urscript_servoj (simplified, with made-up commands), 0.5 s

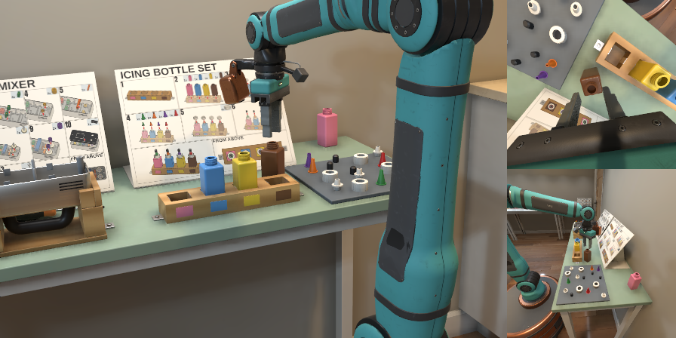R joints 18 -10 112 0 78 -39, 528 -151 137, 0 0 -100, -36 93 0, 40. Camera -494 848 506, 70 -64 -31, -68 -73 -4
servoj([0.3127, -0.1706, 1.9532, -0.0011, 1.3576, -0.6766])
rq_move(161)

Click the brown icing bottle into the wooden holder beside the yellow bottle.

servoj([0.3129, -0.1672, 1.9782, -0.0020, 1.3287, -0.6756])
